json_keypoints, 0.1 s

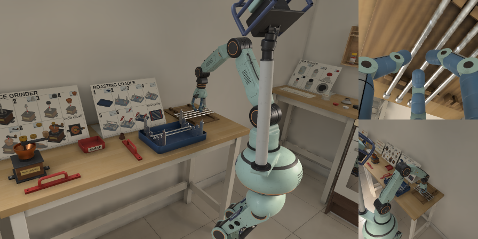R 451 -195 980, 0 0 -100, 94 -34 0, 22, tips 0 -19 147, 16 10 147, -17 10 147. Base. Camera -305 1291 1604, 48 -79 -39, -84 -54 6
{"arm": {"points": [450.8, -195.4, 1100.0, 431.1, -187.8, 980.0, 470.7, -202.4, 980.0], "thumb": [0.0, -18.7, 146.9], "index": [16.5, 10.1, 147.0], "middle": [-16.6, 9.7, 146.7]}, "base": [0.0, 0.0, 0.000]}

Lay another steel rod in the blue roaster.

{"arm": {"points": [451.1, -194.7, 1098.8, 431.7, -187.4, 978.8, 470.8, -201.8, 978.8], "thumb": [0.0, -19.0, 146.2], "index": [16.1, 10.0, 146.9], "middle": [-17.0, 9.9, 147.0]}, "base": [0.0, 0.1, 0.000]}
